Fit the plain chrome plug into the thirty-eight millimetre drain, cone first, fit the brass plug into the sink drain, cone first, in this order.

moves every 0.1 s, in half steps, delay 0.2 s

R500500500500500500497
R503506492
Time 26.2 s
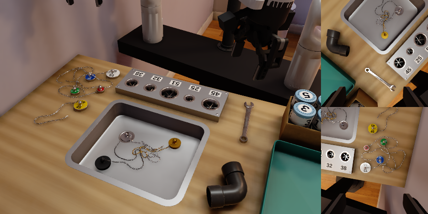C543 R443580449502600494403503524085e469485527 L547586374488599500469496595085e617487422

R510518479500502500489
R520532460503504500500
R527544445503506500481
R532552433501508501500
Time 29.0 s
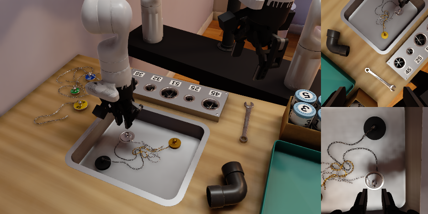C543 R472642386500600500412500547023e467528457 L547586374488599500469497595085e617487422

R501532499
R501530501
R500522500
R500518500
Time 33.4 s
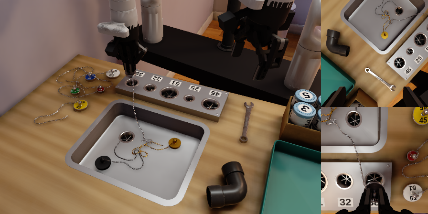C543 R475624429500600500408500540011e468497492 L547586374488599500469496595085e617487422

hold
R500514500
R500530500
R500534500
R501528499
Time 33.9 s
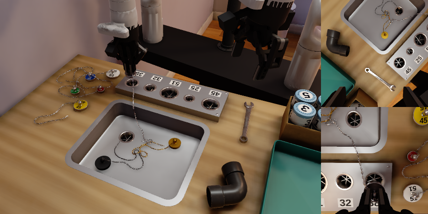C543 R475625429500600500408500540011e467497491 L547586374488599500469497595085e617487422

R501522501
R500518503
R499514499
R500516500
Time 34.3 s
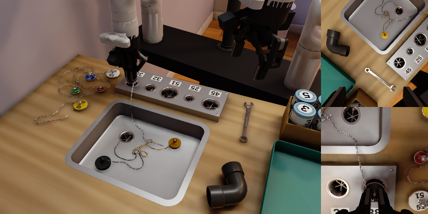C543 R475631429500600501408500540011e467500487 L547586374488599500469497595085e617487422

R500516503
R500520506
R500528506
R501534507
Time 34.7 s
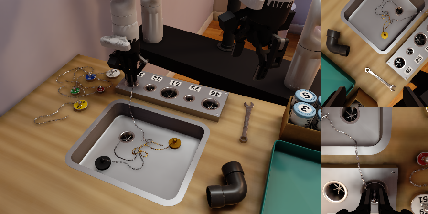C543 R475634429500600500408500540011e467500486 L547586374488599500469497595085e617487422

R501536507
hold
R501536507503500500500
hold
R501532507
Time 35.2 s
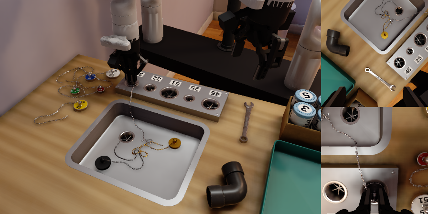C543 R475634429500600499408500540011e467500487 L548586375488599500469497595085e617487422

R500518503503500500500
R499504501500500500500
R500498500
R500496500
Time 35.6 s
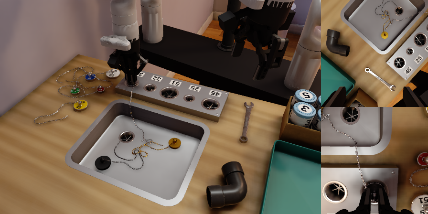C543 R475634429500600499408501540011e467500487 L547586374488599500469496595085e617487422

hold
hold
R500498500501500501512 L487516501501496499494
R500496500 L470534504500490497482
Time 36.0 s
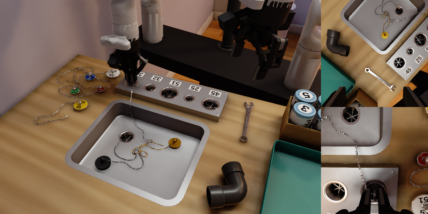C543 R475634429500600499408501540011e467500487 L547586374488599500469496595085e617487422

R500482500500500500500 L452554506501484496500
R499462501 L441564506503480494470
R500440503492500503500e506470551 L435576506503478494500
R501430510486500506500 L431578507500476494468
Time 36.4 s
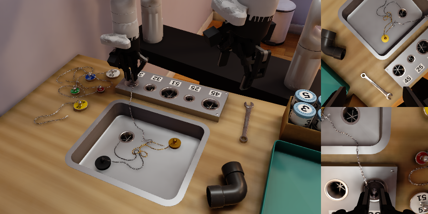C543 R475631429500600499408500540021e467500488 L540595375490600500460496592080e612489417

R501430513479500510500 L431578510500476494500
R500442514475500511500 L431578507500476494485
R501454516470500513500 L432578506500476494500
R499458516470500513500 L435580506500478494489
